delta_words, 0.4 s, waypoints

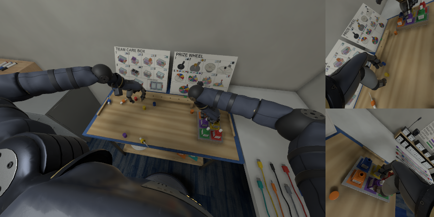R 255 529 331, 2 100 0, 97 -1 -24, 30, tips 16 24 125, 24 69 126, 7 70 125, -10 41 62, -22 39 57. L -139 448 407, 0 100 0, -83 0 -56, 39, tips 15 -20 124, 23 -74 125, 6 -74 125, -10 -40 66, -21 -40 59. Base. Head 23 53. Camera 625, 0 79 61, 100 0 0

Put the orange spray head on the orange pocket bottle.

R right 4 up 30 near 3 ccw 3 open 3t499498499i500501500m500501500r500500503l500500502 L left 43 down 22 away 36 ccw 32t500500500i500500500m500500500r500500499l500500500 B500500500
